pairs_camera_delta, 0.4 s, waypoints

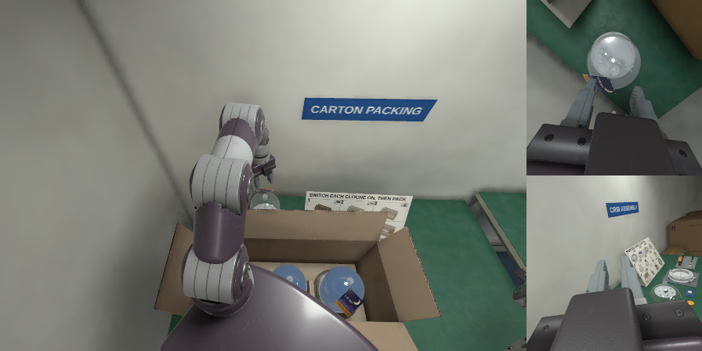R 785 155 567, 80 -56 22, 58 64 -50, 21. L 2 28 937, 8 71 70, -85 42 -32, 50. Base. Head 35 52. Camera 1054, 0 -61 -79

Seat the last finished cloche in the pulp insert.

R: position x=+0 y=+0 z=+0 rotation rx=+0.0 ry=+0.1 rz=+0.0 | L: position x=+7 y=+63 z=+61 rotation rx=-0.1 ry=-0.2 rz=+0.2 | base forward=+0 left=+0 turn_left=+0.0 | head pan=-0.1 tilt=+0.0
